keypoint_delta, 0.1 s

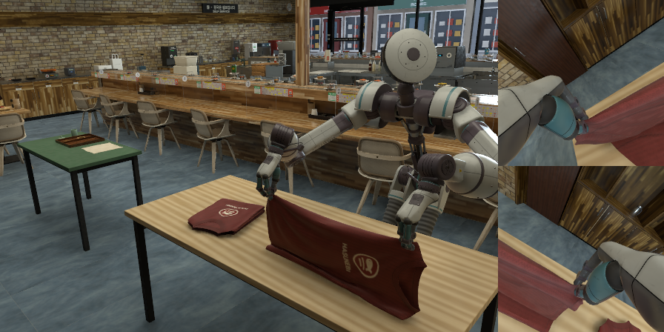R 64 636 1613, 4 100 4, -72 5 -70, 0, tips 23 50 153, 31 67 155, 4 58 153. L 474 640 1175, 4 100 4, 72 -5 69, 0, tips 22 -45 154, 31 -63 155, 6 -65 154. Base. Camera 909, -1 30 95, 100 4 0

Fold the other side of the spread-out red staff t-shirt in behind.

R500482500500500500500500500t504536483i498474487m503491495 L499489499504500503498500497t504458481i497528487m501511494
